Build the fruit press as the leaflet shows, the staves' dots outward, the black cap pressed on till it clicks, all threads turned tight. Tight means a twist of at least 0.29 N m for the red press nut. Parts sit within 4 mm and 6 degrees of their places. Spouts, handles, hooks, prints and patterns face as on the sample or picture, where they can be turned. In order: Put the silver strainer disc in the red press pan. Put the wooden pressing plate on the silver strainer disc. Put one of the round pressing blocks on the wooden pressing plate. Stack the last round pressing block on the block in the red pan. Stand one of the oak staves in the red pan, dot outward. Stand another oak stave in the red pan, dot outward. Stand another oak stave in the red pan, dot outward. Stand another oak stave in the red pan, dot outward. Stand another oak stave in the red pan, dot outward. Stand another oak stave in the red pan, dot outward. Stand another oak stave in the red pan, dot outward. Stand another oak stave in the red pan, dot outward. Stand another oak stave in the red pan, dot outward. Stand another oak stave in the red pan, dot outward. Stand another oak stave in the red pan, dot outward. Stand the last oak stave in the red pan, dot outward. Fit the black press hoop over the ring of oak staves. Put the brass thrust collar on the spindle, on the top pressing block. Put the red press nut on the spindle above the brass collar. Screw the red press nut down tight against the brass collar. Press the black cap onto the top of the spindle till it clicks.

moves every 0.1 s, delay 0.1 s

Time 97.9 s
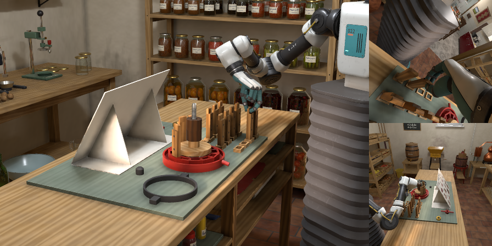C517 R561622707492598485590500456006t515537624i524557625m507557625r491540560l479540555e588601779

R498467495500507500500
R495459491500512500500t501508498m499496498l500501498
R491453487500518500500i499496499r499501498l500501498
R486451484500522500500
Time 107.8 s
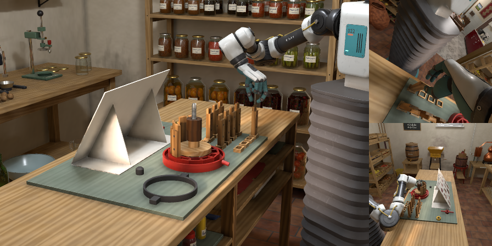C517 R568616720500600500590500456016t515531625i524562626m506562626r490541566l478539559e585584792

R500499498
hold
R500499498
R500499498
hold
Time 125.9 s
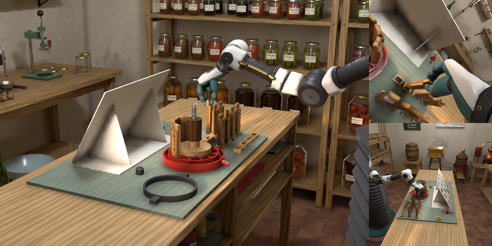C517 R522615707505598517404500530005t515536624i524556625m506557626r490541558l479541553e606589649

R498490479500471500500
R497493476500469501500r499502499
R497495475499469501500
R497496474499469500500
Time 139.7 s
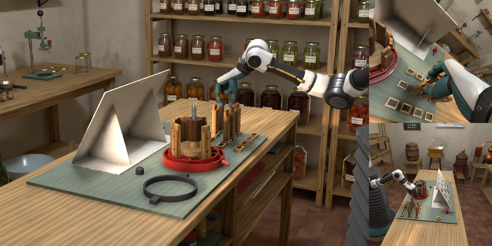C517 R538616700500600500411500546016t515531624i523562625m507562625r490541566l478539560e630594660

hold
hold
hold
hold
hold
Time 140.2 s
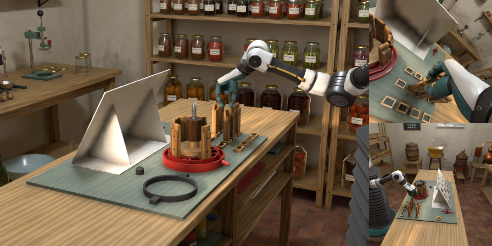C517 R539617702500600500410500544016t515531624i523562625m507562625r490541566l478539560e631593661

R500499499
hold
R500498498
hold
hold
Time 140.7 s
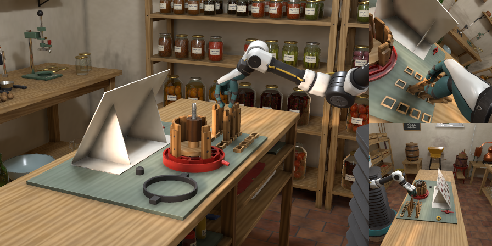C517 R539617702500600500410500544016t515531624i523562625m507562625r490541566l478539560e631593661

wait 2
R500499499
R500502499
R501506499500499500500
R501512499
R501516499t500505500i500495500m499494500
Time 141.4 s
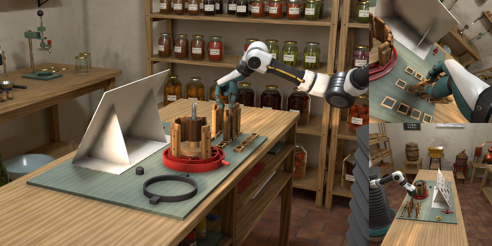C517 R538618702500600500410500544016t515531624i523562625m507562625r490541566l478539560e631594661

R501515499
R501509499500500500500t500505500i500494500m500494500
Rt500505500i500494500m500494500
Rt500502499i500499499m500499499
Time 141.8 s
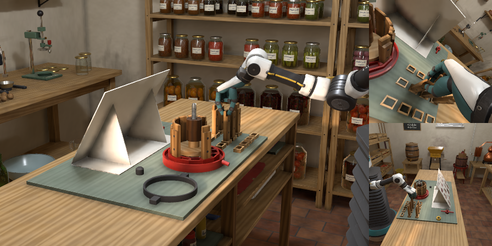C517 R539624702500600500410500543008t515535625i524558626m506557626r490541566l478539560e632596660

R501499499t501507498i499498499m500498498r500500499l501500499
Rt501511496i499497498m500497497r500500497l501500497
Rt501509497
R501497499t501509497i499495498m499495498r500500497l501500497
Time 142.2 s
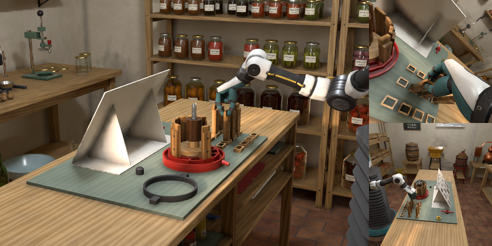C517 R539624702500600500410500543006t515537624i524557626m507557625r490540565l479539558e632596659

R501495499r500500497
R500490498l501501498
R500484498m500495498r500500497l500500498
R500478493500497500500
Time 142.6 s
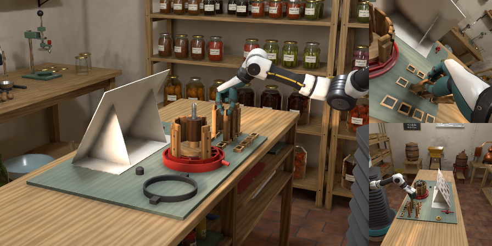C517 R539623702500600500410500543005t515537624i523557625m506556625r490540561l479539555e632595660

R499476486500494500500r500501497l500500498
R498476475500490500500
R497479463500487500500
R496483454500485500500r500501498l500501499
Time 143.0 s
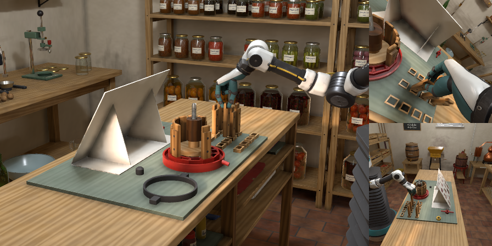C517 R538615697500600500407500537005t515537624i523557625m506556625r490541558l479539553e632593661

R494488447500483501500
R493493444500483501500
R492496443499483500500r499501499l500501499
R492498447499485500500
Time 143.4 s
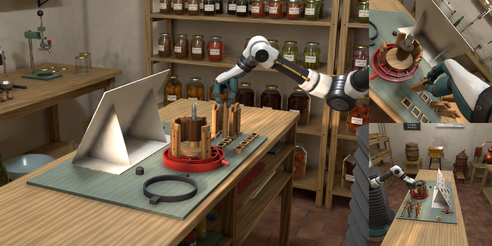C517 R536611678499600500401499515005t515537624i523557625m506556625r490542556l478540552e631597658

R492499453500487500500
R494501463500490500500
R496500475500493500500
R499500486499496500500
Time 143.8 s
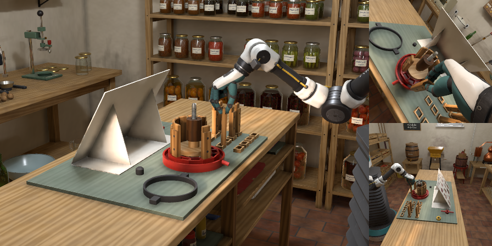C517 R533611659499600500400499497005t515537624i523557625m506556625r490542556l478541551e624604649

R500499494
hold
hold
hold
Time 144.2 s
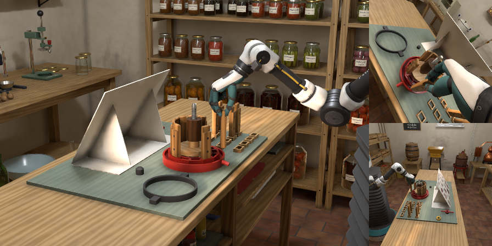C517 R532611656499600499400499493005t515537624i523557625m506556625r490542556l478541551e623605647

R498498498501499500500
R495498498
R489498497501499500500
R486499497501499500500
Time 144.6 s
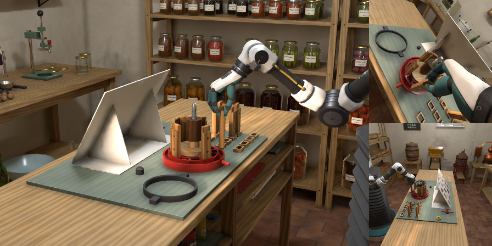C517 R531611655499600500400499492005t515537624i523557625m506556625r490542556l478541551e621605646

R486502497501499500500
R490506498502499501500
R495510499
R499512499
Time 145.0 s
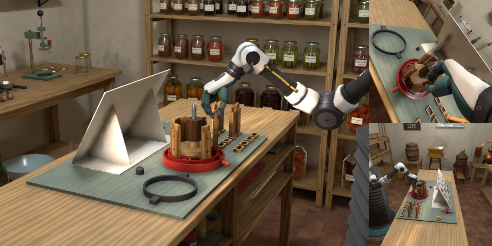C517 R525613655499600502400499491005t515537624i523557625m506556625r490542556l478541551e616606641

R500513499
R500513499
R499510499
R499505498
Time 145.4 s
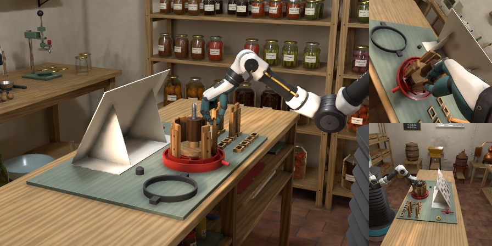C517 R525619655499600502400499491005t515537624i523557625m506556625r490542556l478541551e617608639

R500501498
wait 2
Rt501504499i500498499m500497499
R501497499t500499500i500499500m500499500
R501494499t500498500i500502500m500502500
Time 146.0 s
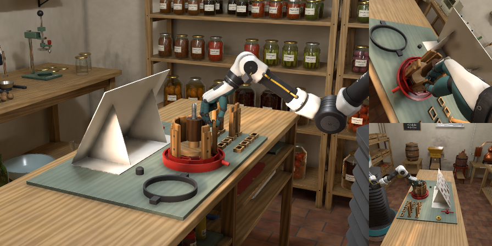C517 R524620655499600502400499491006t515536624i524557625m506557626r490542556l478541551e617608638

R501490500500501500500t500496500i500504500m500504500
R502484503500502500500t500497500i500505500m500505500
R505479510500504500500i500503500m500504500r500499502l500499501
R510479524500508500500r500499504l500499503
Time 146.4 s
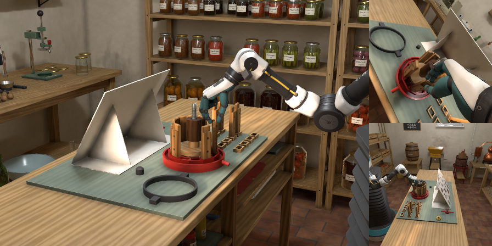C517 R525616656499600502400499493014t515532624i524561625m506561626r490542556l478541551e616607639

R514483538500512500500
R518490549499514500500r500499506l501499505
R520496554499513500500
R521499556500513500500r500499505
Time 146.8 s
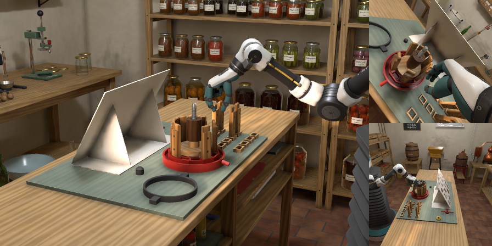C517 R530611672499600501400499509016t515532624i524562625m506562626r490541562l478540556e622601650

R520500556500513500500r500500502l500500502
R520501555500513500500r500500502
R520502555500513500500l500500502
R519505553500514500500l501500501
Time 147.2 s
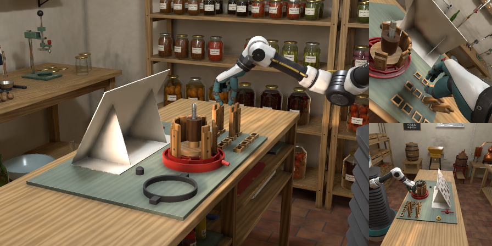C517 R538612695500600500403500526016t515532624i524562625m506562626r490540565l478539558e632592662

R518507549500514500500l501500501
R514507537500511500500
R509505523501508500500
R504502510
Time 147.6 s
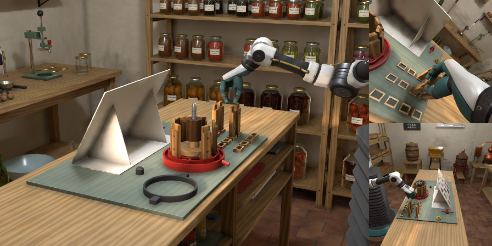C517 R544616713500600499409500542016t515532624i524562625m506562626r490540566l479539559e636587667

hold
hold
hold
hold
R501499499
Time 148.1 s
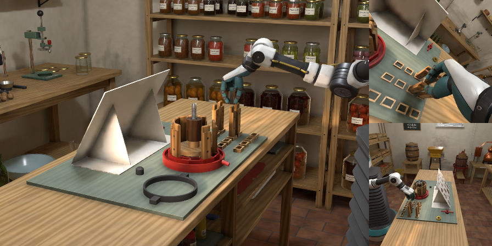C517 R545616715500600500410499544016t515532624i524562625m506562626r490540566l479539559e636587667

R501503498
R501508498
R501514498500500499500
R501517498500499499500t500505500i500495500m500494500
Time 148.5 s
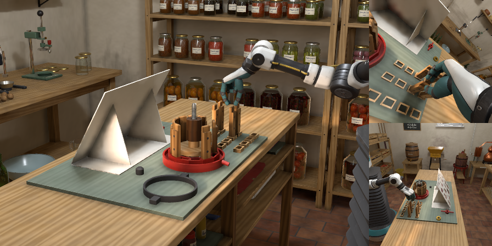C517 R545619715500600500410499544016t515532624i524562625m506562626r490540566l479539559e636588666

R501515498
R501509498t500505500i500495500m500494500
R501503499t500505500i500495500m500494500
Rt500503499i500499500m500498499
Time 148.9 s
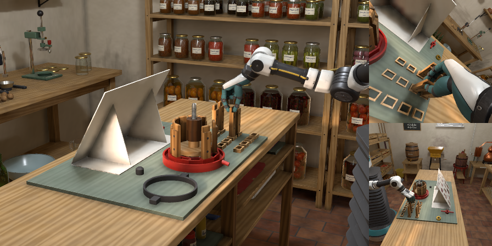C517 R545624714500600500410500543007t515535625i524557626m507557626r490540566l479539559e636590665

Rt501507497i499498498m499497497r500500498l500500499
Rt501510496i499497498m499496497r500500497l500500497
Rr500500497l501500497
R500497499i499496499r500500497
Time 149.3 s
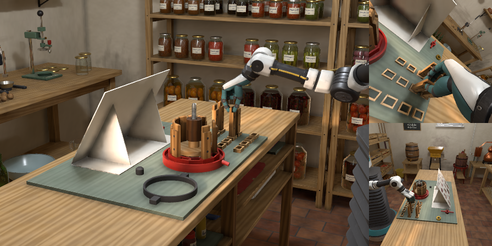C517 R545625714500600500410500543006t515537624i524557625m506556625r490540564l479539557e636590665

R501495499i499495499r500500497l501501498
R500490498
R500483497500499500500r500500497l500500498
R499478493500495500500l500500498
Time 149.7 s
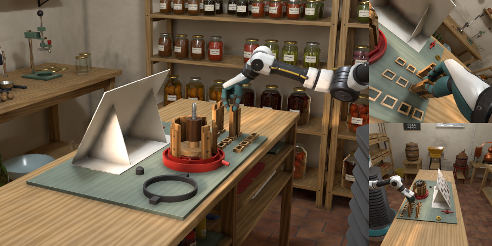C517 R545623714501600500410500543005t515536624i523557626m506556625r490540561l479540555e636590665

R497475487500490500500
R493477476500482501500r500501498l500501498
R488481465500475501500
R485487454500470500500
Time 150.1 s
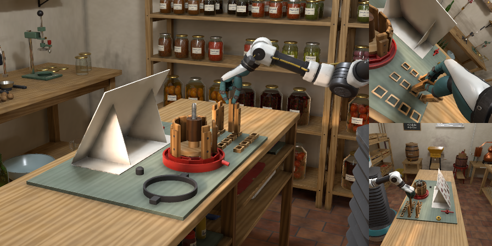C517 R543614708500600500404500527005t515536624i523557626m506556625r490541558l478541552e636586667

R482491447499467500500r500501498l500501499
R480494442499466500500
R479496441499466501500
R480497444500468501500r499502499
